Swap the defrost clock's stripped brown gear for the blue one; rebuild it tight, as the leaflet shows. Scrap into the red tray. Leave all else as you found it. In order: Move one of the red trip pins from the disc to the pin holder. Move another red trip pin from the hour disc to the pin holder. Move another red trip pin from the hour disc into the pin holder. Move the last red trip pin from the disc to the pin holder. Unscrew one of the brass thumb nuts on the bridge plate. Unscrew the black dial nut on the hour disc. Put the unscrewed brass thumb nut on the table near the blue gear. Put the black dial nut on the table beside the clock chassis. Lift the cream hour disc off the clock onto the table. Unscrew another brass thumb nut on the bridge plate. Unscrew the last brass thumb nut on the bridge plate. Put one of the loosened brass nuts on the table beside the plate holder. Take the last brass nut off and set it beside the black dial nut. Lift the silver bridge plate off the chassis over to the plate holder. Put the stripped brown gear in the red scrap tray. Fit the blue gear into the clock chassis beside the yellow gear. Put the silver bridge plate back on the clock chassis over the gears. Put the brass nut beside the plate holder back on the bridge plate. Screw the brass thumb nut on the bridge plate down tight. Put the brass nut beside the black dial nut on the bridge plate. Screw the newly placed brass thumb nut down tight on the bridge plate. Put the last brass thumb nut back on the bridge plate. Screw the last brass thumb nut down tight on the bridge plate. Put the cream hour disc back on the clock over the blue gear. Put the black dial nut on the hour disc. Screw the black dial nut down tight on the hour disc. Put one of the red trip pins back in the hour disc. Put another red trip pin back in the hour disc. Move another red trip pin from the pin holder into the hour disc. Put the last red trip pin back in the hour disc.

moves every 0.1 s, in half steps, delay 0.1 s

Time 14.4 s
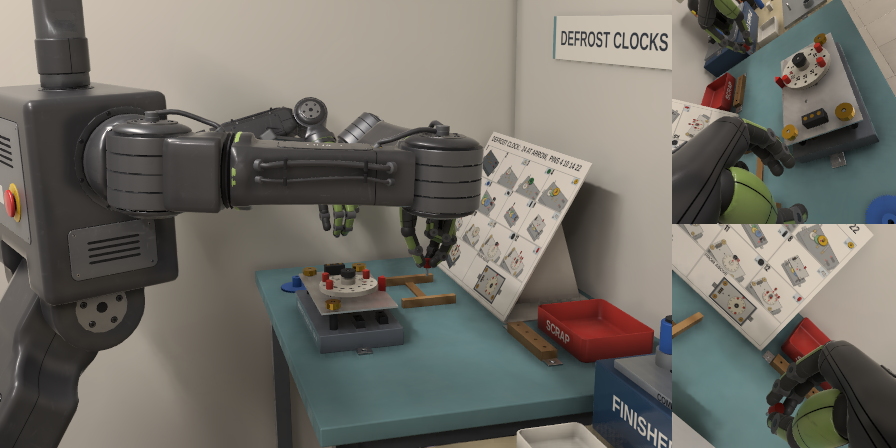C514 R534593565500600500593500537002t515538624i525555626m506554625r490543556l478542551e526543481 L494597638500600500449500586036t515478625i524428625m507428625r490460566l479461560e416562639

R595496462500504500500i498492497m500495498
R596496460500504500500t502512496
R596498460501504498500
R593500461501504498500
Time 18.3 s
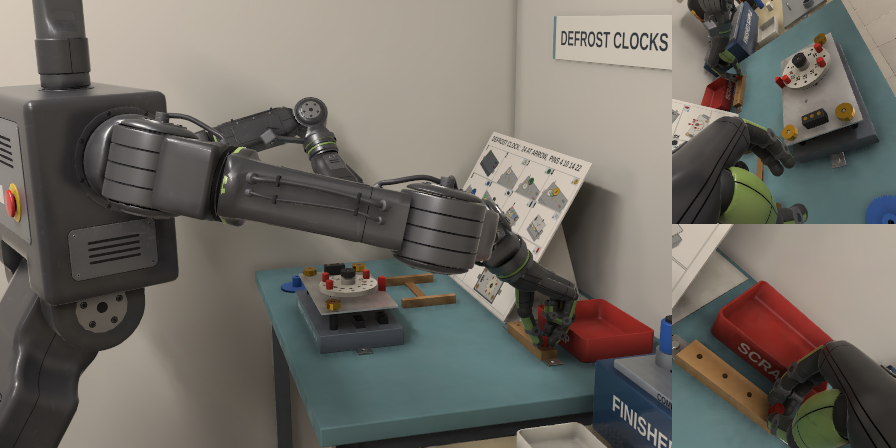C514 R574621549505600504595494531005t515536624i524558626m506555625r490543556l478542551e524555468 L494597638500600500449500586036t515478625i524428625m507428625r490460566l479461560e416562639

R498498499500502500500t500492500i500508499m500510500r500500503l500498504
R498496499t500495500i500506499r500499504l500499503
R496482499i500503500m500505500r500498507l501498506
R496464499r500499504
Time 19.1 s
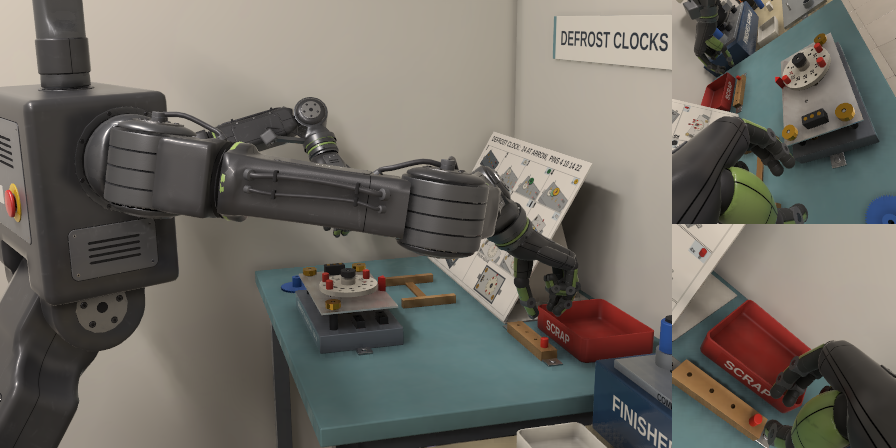C514 R573606549505600504595494530020t515529624i524564626m507564625r490541564l478539558e524550467 L494597638500600500449500586036t515478625i524428625m507428625r490460566l479461560e416562639

R432448517499514502500r500499501
R413476526499522502500r500499501
R400492533499522502500
R396498533499522504500
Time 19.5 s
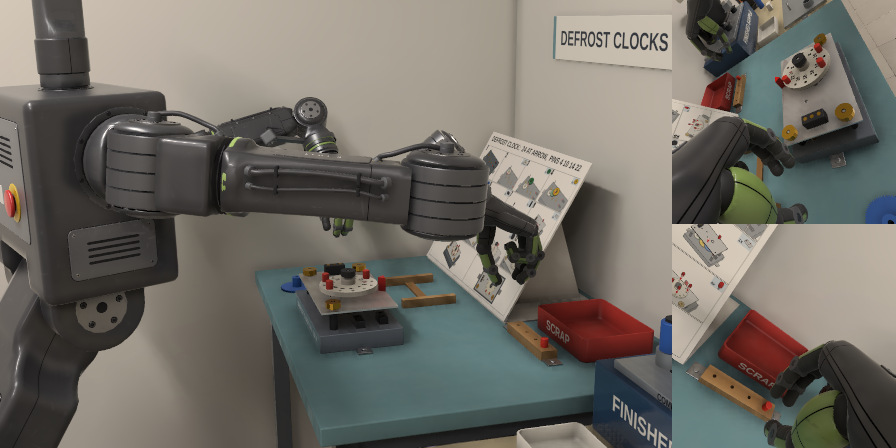C514 R555597555505600503598495518020t515529624i524564626m507564625r490540565l478539559e525546472 L494597638500600500449500586036t515478625i524428625m507428625r490460566l479461560e416562639

R397500531499522504500
R397500531499520504500
R397500531499520504500e497496580
R397500531499522502500e495474584
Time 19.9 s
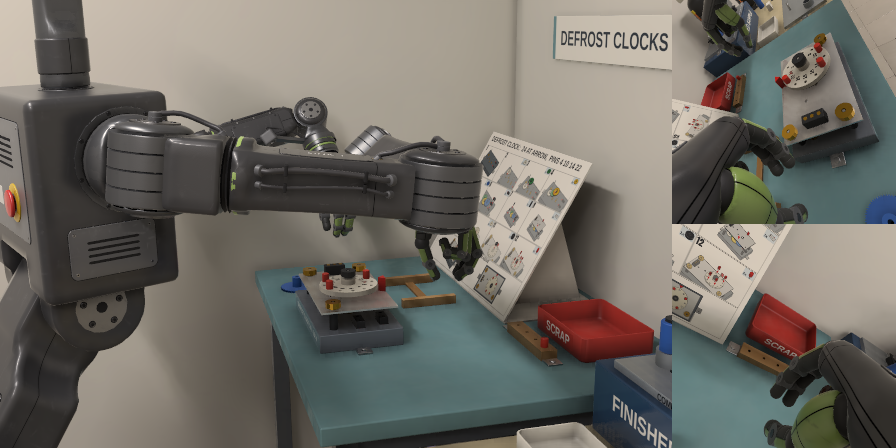C514 R536597561503600502600497504020t515529624i524564626m507564625r490540565l478539559e526547482 L494597638500600500449500586036t515478625i524428625m507428625r490460566l479461560e416562639

R397500530498520501500e489458591
R397498530497520503500e481454597
R399498530499522504500e471452598 Le503496497
R401500529499522504500e463450595
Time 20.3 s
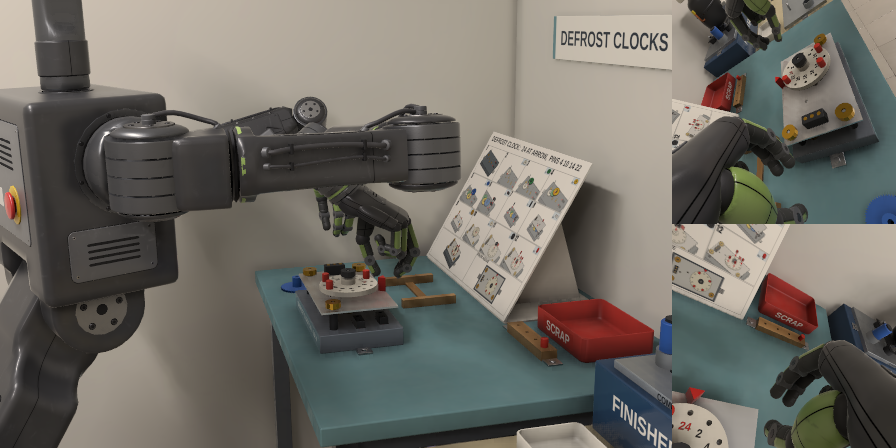C514 R513597568502600501599498488020t515529624i524564626m507564625r490540566l478539559e523540501 L494597638500600500449500586036t515478625i524428625m507428625r490460566l479461560e416562639

R406500526499520504500e456450589
R416498523499516502500e454454578
R441500516501512502500e463464554
R466504509501508502500e476484532
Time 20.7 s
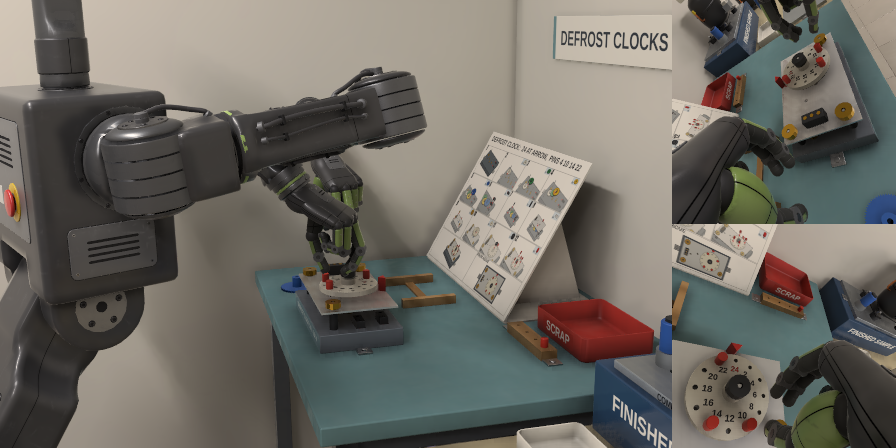C514 R493597574501600500596499474020t515529624i524564626m507564625r490540566l478539559e512527523 L494597639500600500449500586036t515478625i524428625m507428625r490460566l479461560e416562639

R485502502e490496514
hold
hold
hold
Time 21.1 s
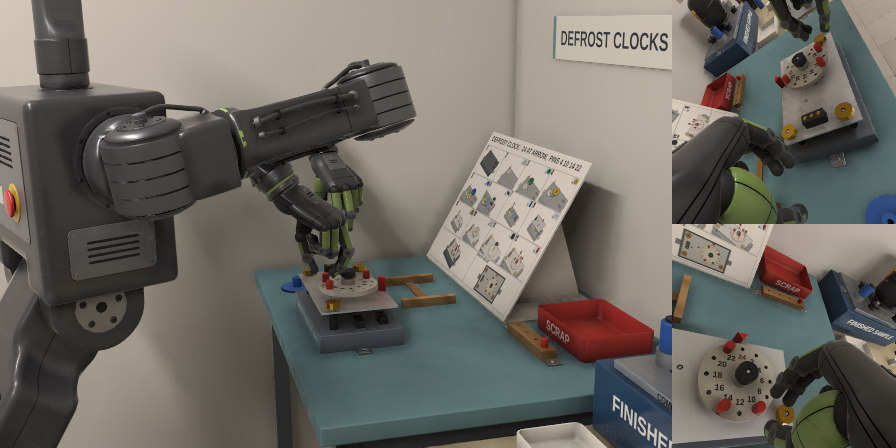C514 R491598575500600500596500472020t515529624i524564626m507564625r490540566l478539559e511527525 L494597638500600500449500586036t515478625i524428625m507428625r490460566l479461560e416562639

hold
hold
R501500496
hold
R501500496
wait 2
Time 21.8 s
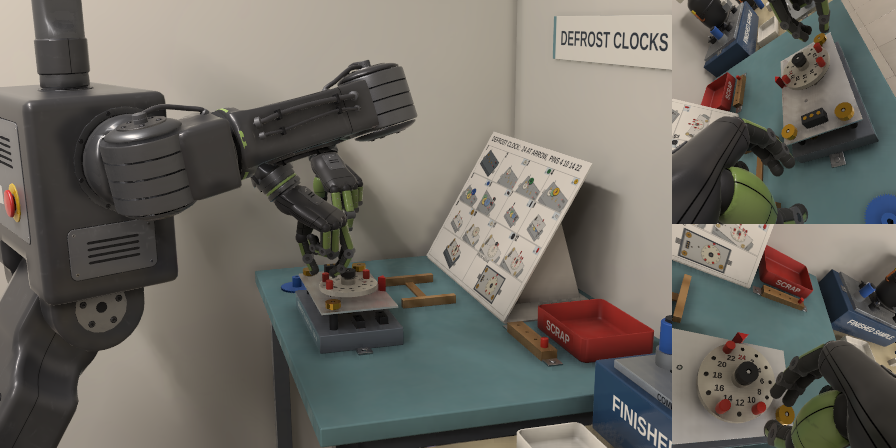C514 R491598575500600500596500472020t515529624i524564626m507564625r490540566l478539559e511527525 L494597638500600500449500586036t515478625i524428625m507428625r490460566l479461560e416562639

hold
R502508507500504500500e490494512
R506518514500508500500e483490520
R503522509e487498517
R501522502500502500500
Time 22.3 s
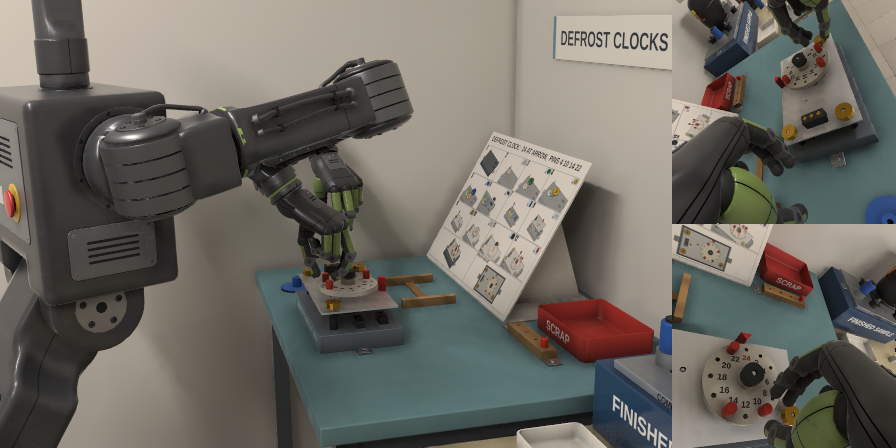C514 R492601577500600500595500469020t515529624i524564626m507564625r490540566l478539559e508526528 L494597638500600500449500586036t515478625i524428625m507428625r490460566l479461560e416562639

R501516498
R499506498t500504500i500495500m500496500
hold
Rt500504500i500494500m500495500
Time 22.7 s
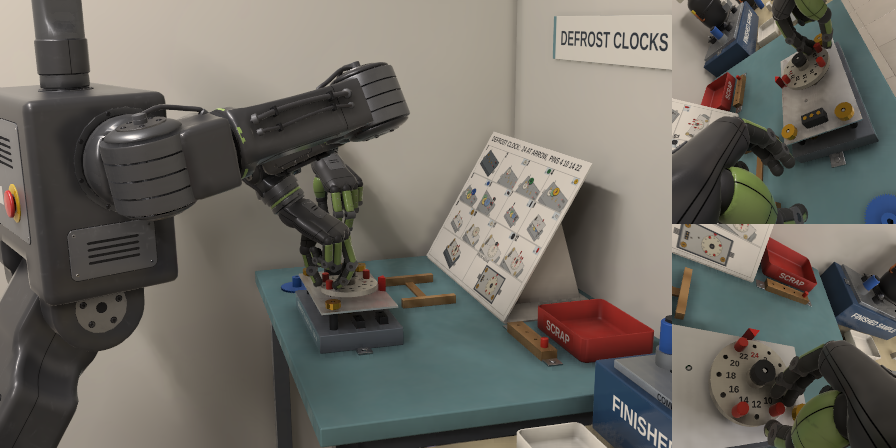C514 R492604577500600500595500469018t515530624i524563626m507563625r490540566l478539559e508527528 L494597638500600500449500586036t515478625i524428625m507428625r490460566l479461560e416562639

Rt500504500i500494500m500495500
R501498496i500494500m500495500
R501498496500498500500t500503500i500494499m500495500
Rt500499500i500499499m500495500
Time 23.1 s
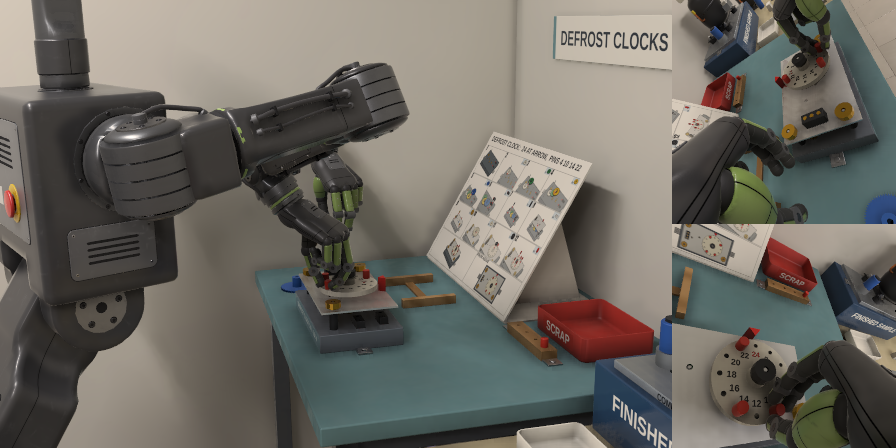C514 R492604577500600500595500469007t515535624i524556626m507557625r490540566l478539559e508527528 L494597638500600500449500586036t515478625i524428625m507428625r490460566l479461560e416562639

Rt500502499i499498499m500499499
Rt501508498i499496499m499498499r500500499l501500499
Rt501511497i499495499m499498498r500500497l501500497
R499498498
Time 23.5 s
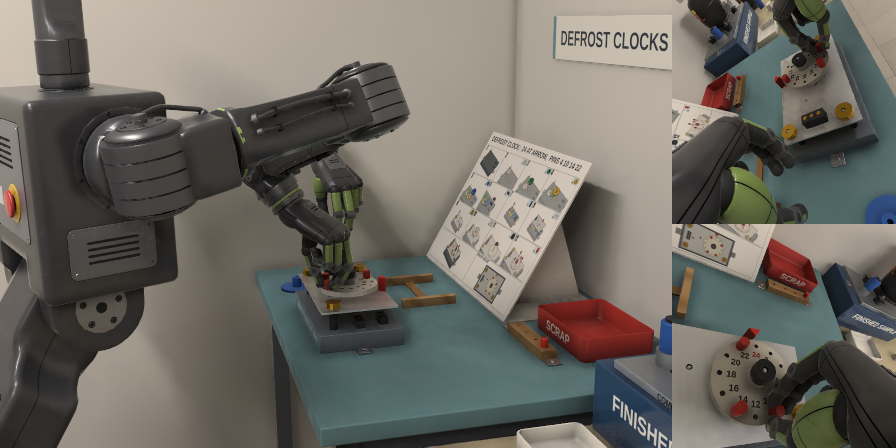C514 R492604577500600500595500469004t515535624i524554626m506555625r490540565l479539559e508527528 L494597638500600500449500586036t515478625i524428625m507428625r490460566l479461560e416562639

Ri498494498m500496498r500500497
Rr500500497l500500498
Ri498493498l501500498
R499494498t501509497m500496498r500500497l501501498
